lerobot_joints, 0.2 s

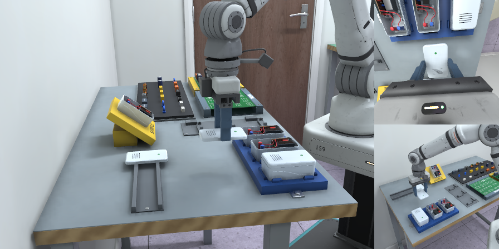R joints 5 23 98 0 59 -149, 587 -51 916, 0 -1 -100, 59 81 -1, 55. Torso joints 377. Camera 1133 454 1200, -62 -70 -34, -74 67 -3
{"j1.pos": 5.4, "j2.pos": 23.4, "j3.pos": 97.9, "j4.pos": -0.4, "j5.pos": 58.8, "j6.pos": -149.3, "grip.pos": 50, "t1.pos": 377.5}

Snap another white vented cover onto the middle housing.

{"j1.pos": 1.8, "j2.pos": 15.6, "j3.pos": 109.6, "j4.pos": -0.4, "j5.pos": 55.0, "j6.pos": -145.1, "grip.pos": 45, "t1.pos": 377.5}
